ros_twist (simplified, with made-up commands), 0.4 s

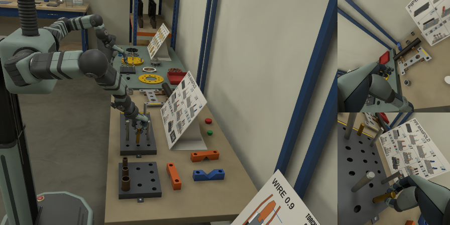R 499 -121 108, -2 -1 -100, 88 48 -2, 8, tips 13 27 104, 21 49 105, 6 47 105, -8 36 47. L 411 429 252, 0 0 -100, -91 -42 0, 81, tips 13 10 103, 18 -89 104, 3 -89 105, -11 -90 102. Base. Camera 400 -1251 808, 18 87 -46, 98 -16 8

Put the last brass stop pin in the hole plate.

right_twist: {linear: {x: 0.002, y: -0.004, z: 0.000}, angular: {x: 0.00, y: 0.00, z: 0.00}}
right_gripper: {position: 0.000}
right_thumb: {thumb_x: 0.000, thumb_y: 0.000, thumb_z: 0.000}
right_index: {index_x: 0.000, index_y: 0.000, index_z: 0.000}
right_middle: {middle_x: 0.000, middle_y: 0.000, middle_z: 0.000}
right_ring: {ring_x: 0.000, ring_y: 0.000, ring_z: 0.000}
left_twist: {linear: {x: 0.000, y: 0.000, z: 0.000}, angular: {x: 0.00, y: 0.00, z: 0.00}}
left_gripper: {position: 0.081}
left_thumb: {thumb_x: 0.000, thumb_y: 0.000, thumb_z: 0.000}
left_index: {index_x: 0.000, index_y: 0.000, index_z: 0.000}
left_middle: {middle_x: 0.000, middle_y: 0.000, middle_z: 0.000}
left_ring: {ring_x: 0.000, ring_y: 0.000, ring_z: 0.000}
cmd_vel: {linear: {x: 0.000, y: 0.000}, angular: {z: 0.000}}
